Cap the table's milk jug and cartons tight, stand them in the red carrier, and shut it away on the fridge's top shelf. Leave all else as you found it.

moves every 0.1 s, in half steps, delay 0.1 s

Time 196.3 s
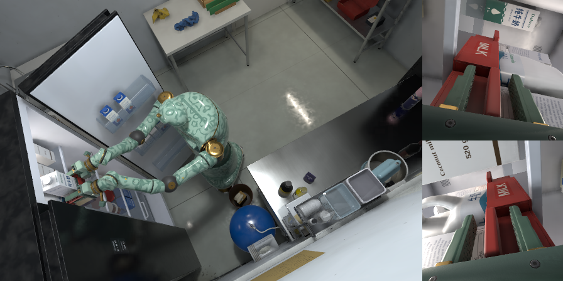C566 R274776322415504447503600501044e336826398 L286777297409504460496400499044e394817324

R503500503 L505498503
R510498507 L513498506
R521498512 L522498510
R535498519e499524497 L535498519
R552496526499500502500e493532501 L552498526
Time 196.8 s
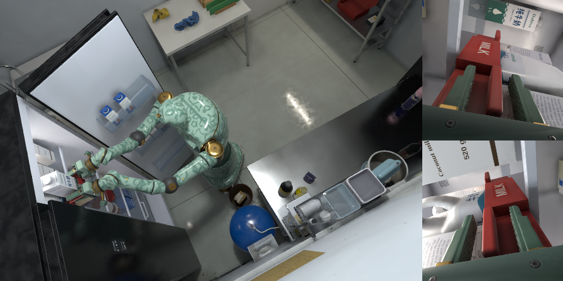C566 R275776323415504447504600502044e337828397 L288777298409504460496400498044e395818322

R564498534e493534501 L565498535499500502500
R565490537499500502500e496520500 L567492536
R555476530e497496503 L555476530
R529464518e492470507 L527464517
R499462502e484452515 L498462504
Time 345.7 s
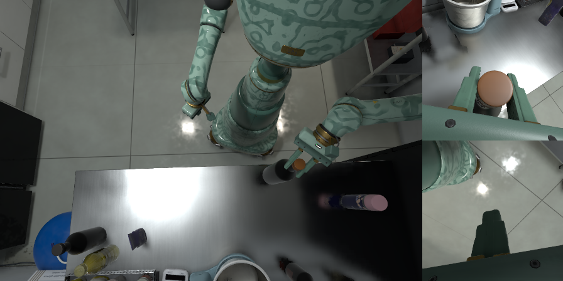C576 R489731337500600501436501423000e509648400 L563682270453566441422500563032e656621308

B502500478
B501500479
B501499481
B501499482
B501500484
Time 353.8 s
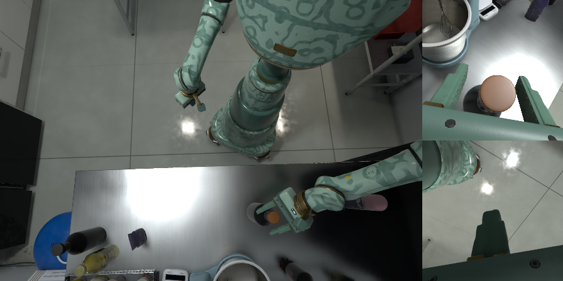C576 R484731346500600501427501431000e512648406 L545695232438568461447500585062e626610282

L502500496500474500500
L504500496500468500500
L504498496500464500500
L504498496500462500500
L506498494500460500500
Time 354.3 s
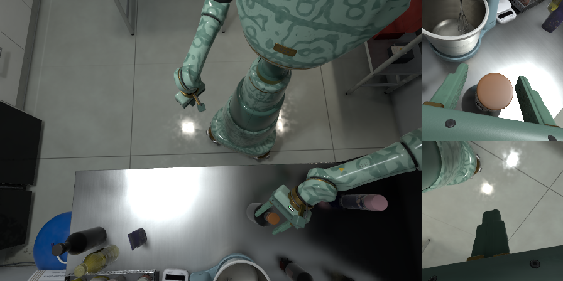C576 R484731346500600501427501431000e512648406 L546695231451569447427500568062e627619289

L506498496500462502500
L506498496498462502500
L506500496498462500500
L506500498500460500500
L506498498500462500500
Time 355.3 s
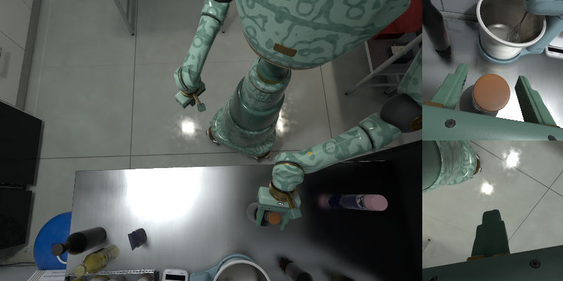C576 R484731346500600501427501431000e512648406 L549695230492568427401500511062e614630299

L502500500500490498500
hold
hold
hold
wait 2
L500500498
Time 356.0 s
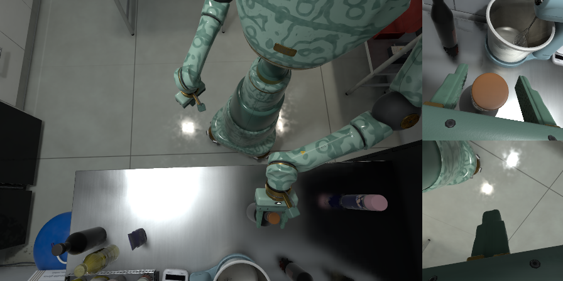C576 R484731346500600501427501431000e512648406 L550695230498568427400501503062e610631300

hold
hold
hold
L506498506
L510498510
L510500508
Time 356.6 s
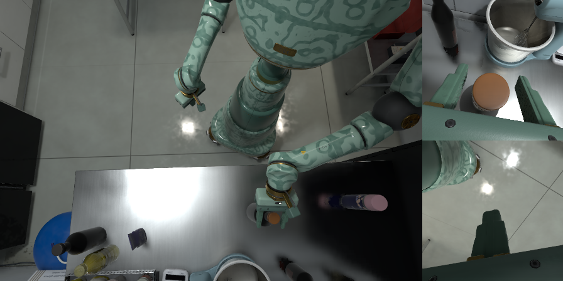C576 R484731346500600501427501431000e512648406 L550695230498568427400501503062e611631300

hold
hold
hold
L498500502500500500460
L498500502500500500460
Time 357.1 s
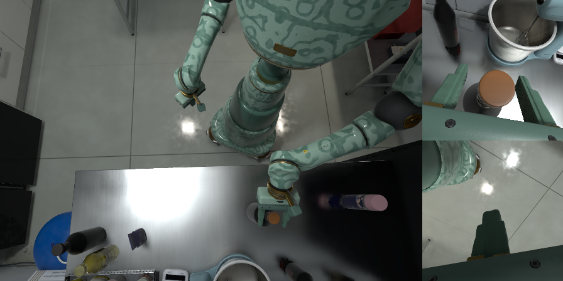C576 R484731346500600501427501431000e512648406 L551695231498568427400501503056e612631300

L498500502500500500460
L500500500500500500467
hold
L500500502500502500500
L498500502500504500500
L498500500500510500500
L496500500500518500500
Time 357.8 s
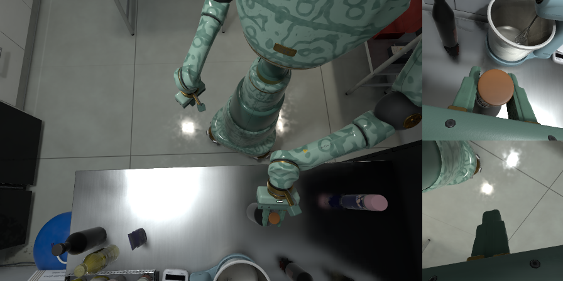C576 R484731346500600501427501431000e512648406 L551695231498568427400500504032e612631300

L496500500500526500500
L494500502500530500500
L494500500500532500500
L494500500500534500500
L494500500498536500500
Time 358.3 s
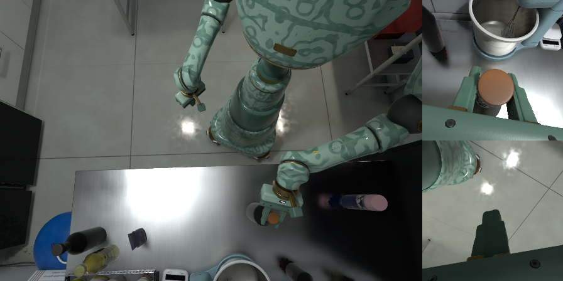C576 R484731346500600501427501431000e512648406 L549695231481568429403500526032e619629297

L494500502498536500500
L494500502500534500500
L494500500498534500500
L494500500498536500500
L494500502498536498500
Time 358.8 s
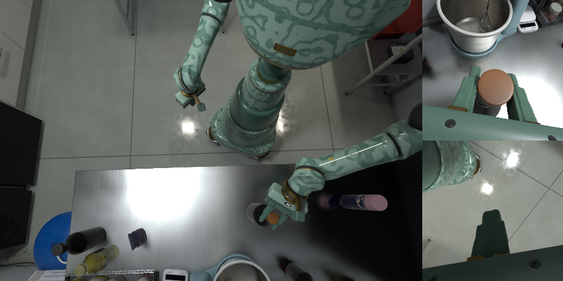C576 R484731346500600501427501431000e512648406 L547695231458568440418500557032e627622291

L496500502498534500500
L494500502498534500500
L496500502498534498500
L496500502498532500500
L498500502498530500500
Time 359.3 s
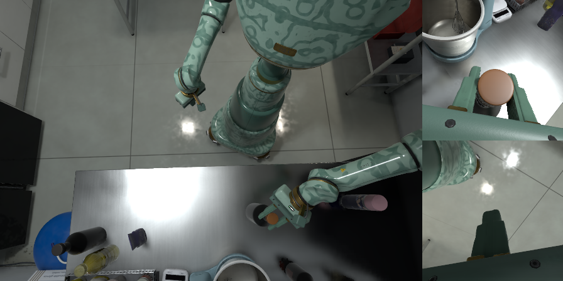C576 R484731346500600501427501431000e512648406 L545695232443568454437500577032e628615285

L500500500498522498500
L498500500498514500500
L500500498498506500500
hold
L500500498
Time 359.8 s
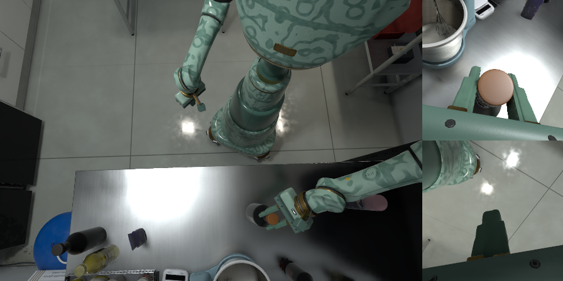C576 R484731346500600501427501431000e512648406 L545695233436568464451499587032e625609281

hold
hold
R500500500500500500540 L500500498498500500540
R500500500500500500540 L500500498498500500540
R500500500500500500540 L500500498498500500540
R500498500500500500533 L498500502500500500518
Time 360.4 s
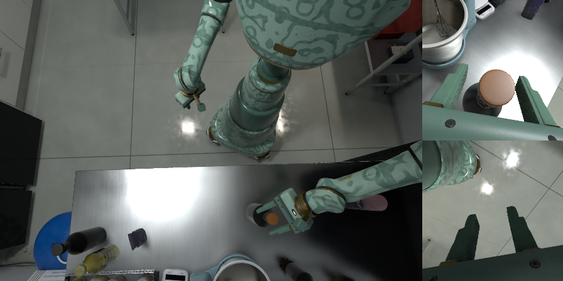C576 R484731346500600501427501431046e512648406 L545695232436568464451500587072e625609281

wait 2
L500498500
hold
L502496500
L506490504
L512476508
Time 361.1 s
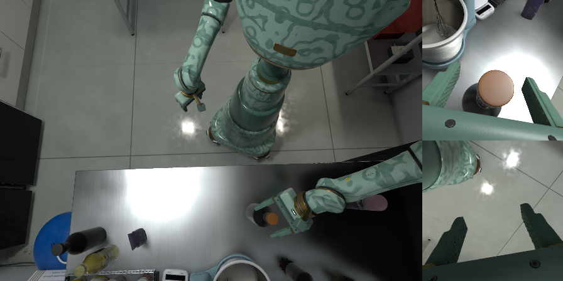C576 R484731346500600501427501431070e512648406 L545695233436568464451500587080e625609281

L520462512
L526450516
L530442520
L530444536500498500500e568476508
L528448558500494500500
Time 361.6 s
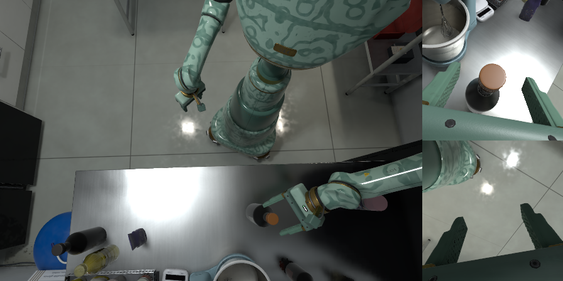C576 R484731346500600501427501431070e512648406 L551683236436568463450500587080e640601280

L524460580500490500500
L516470596498484502500
L512480604498482502500
L510482606498482502500
L510482602498482502500
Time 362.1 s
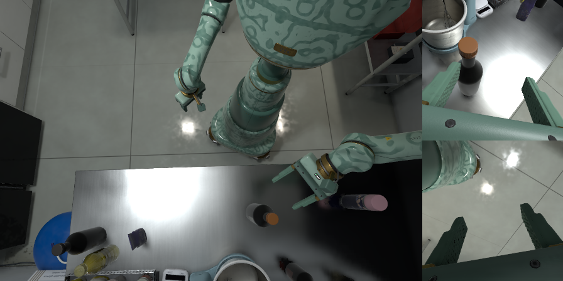C576 R484731346500600501427501431070e512648406 L556674259441567455440501580080e655608291

L510484592498482504500
L508488574498486502500
L504492552498492502500
R500500500 L502496528500496500500
L500500510500498500500
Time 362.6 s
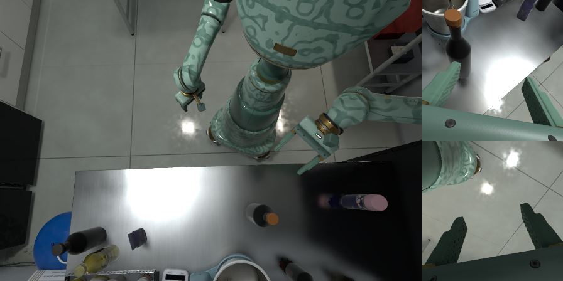C576 R484731346500600501427501431070e512648406 L559671278446565447431501573080e657615298

hold
L500500500
hold
hold
hold
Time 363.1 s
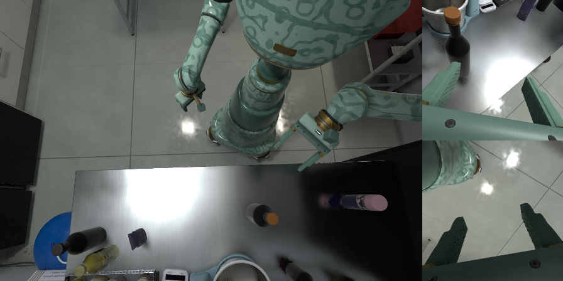C576 R484731346500600501427501431070e512648406 L559671278446565447431501572080e657615298

hold
hold
hold
hold
hold
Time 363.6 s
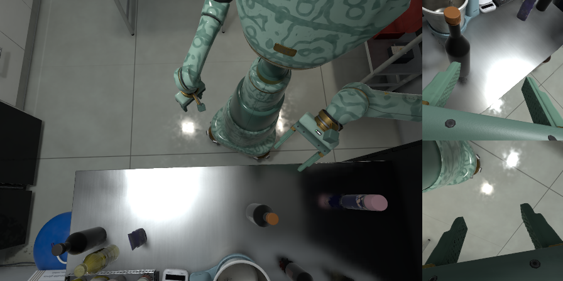C576 R484731346500600501427501431070e512648406 L559671278446566447431501572080e657615298

done
